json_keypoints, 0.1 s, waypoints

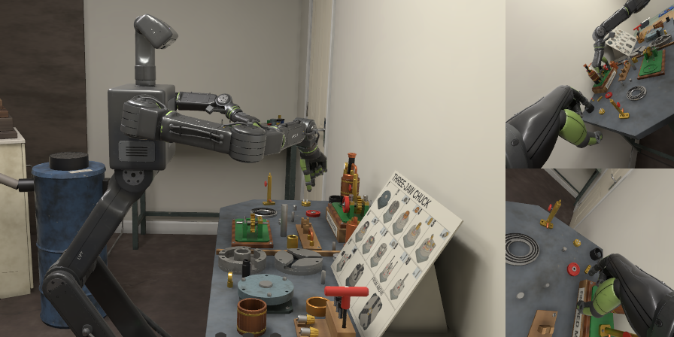R 555 1 127, 14 -5 -99, 30 95 0, 38, tips 15 11 124, 15 83 126, 6 43 74, -10 40 66, -21 39 60. L 366 334 205, 27 -31 -91, -61 68 -41, 35, tips 15 -13 125, 15 -81 126, 6 -43 74, -10 -40 66, -21 -39 60. Base. Camera 305 -1729 546, 3 98 -21, 100 -3 3
{"right": {"points": [538.2, 7.2, 245.9, 546.6, -26.2, 127.4, 564.0, 28.7, 127.2], "thumb": [15.0, 10.5, 124.2], "index": [15.1, 82.8, 125.7], "middle": [6.4, 43.4, 74.2], "ring": [-9.8, 40.2, 66.0], "little": [-21.1, 38.8, 59.7]}, "left": {"points": [333.1, 370.8, 314.6, 349.0, 352.4, 193.9, 382.5, 315.4, 216.3], "thumb": [14.7, -12.7, 124.8], "index": [15.1, -81.3, 125.7], "middle": [6.3, -43.4, 74.3], "ring": [-9.8, -40.3, 66.0], "little": [-21.5, -39.3, 59.7]}, "base": [0.0, 0.0, 0.000]}

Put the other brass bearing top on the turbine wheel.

{"right": {"points": [573.2, 49.7, 242.1, 583.0, 16.1, 123.8, 601.0, 70.8, 123.7], "thumb": [15.0, 10.2, 124.2], "index": [15.2, 83.0, 125.7], "middle": [6.4, 43.4, 74.3], "ring": [-9.8, 40.6, 65.6], "little": [-20.8, 38.7, 59.7]}, "left": {"points": [332.8, 370.5, 314.9, 348.9, 352.0, 194.4, 382.1, 315.3, 216.6], "thumb": [14.7, -11.6, 124.8], "index": [15.0, -81.1, 125.7], "middle": [6.3, -43.4, 74.4], "ring": [-9.8, -40.4, 66.1], "little": [-21.3, -39.3, 59.7]}, "base": [-0.6, -0.7, 0.000]}
